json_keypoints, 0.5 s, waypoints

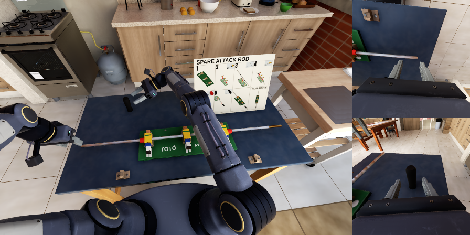R 628 144 74, -22 88 -43, 97 25 0, 58. L 344 355 139, 21 0 -98, 1 100 0, 46. Base. Camera 46 -9 638, 59 -8 -80, -13 -99 0
{"right": {"points": [654.6, 38.9, 124.7, 590.3, 134.6, 73.6, 665.5, 153.8, 73.7]}, "left": {"points": [319.0, 355.7, 256.7, 344.6, 388.2, 139.3, 343.9, 322.2, 139.5]}, "base": [0.0, 0.0, 0.000]}

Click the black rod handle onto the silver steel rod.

{"right": {"points": [643.0, 85.2, 100.5, 579.1, 181.6, 50.2, 654.4, 200.4, 50.4]}, "left": {"points": [319.1, 356.0, 256.5, 344.7, 388.5, 139.2, 344.0, 322.5, 139.3]}}
